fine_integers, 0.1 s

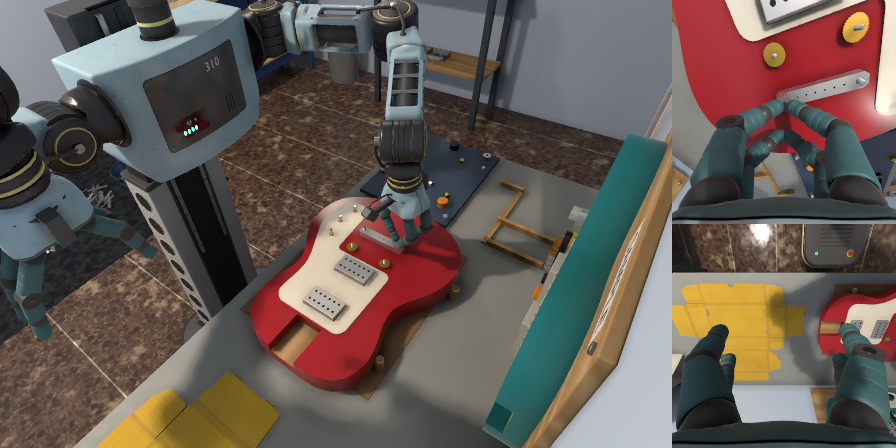R 353 -362 321, 0 0 -100, 0 100 0, 112, tips 19 -66 131, 19 66 131, -19 66 131, -19 -66 131. L 507 95 79, 4 7 -100, -95 30 -1, 2, tips 19 10 131, 19 -8 131, -19 -5 130, -19 5 130. Base. Camera 776 -415 684, -47 53 -71, 80 60 -7
35343,-36167,32076,3,-31407,-35,11170,1858,-6592,13113,1857,6575,13119,-1857,6575,13119,-1857,-6578,13118,50664,9477,7911,-18120,24782,577,187,1900,987,13059,1857,-820,13108,-1857,-520,13025,-1857,540,13008,0,0,0

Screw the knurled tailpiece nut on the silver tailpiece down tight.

35394,-36135,32074,1,-31403,-12,11170,1858,-6583,13117,1857,6567,13123,-1857,6567,13123,-1857,-6567,13123,51317,9128,7460,-11378,28412,436,0,1883,-340,12427,1857,1252,12045,-1857,1251,12031,-1857,-1120,12078,19,3,2
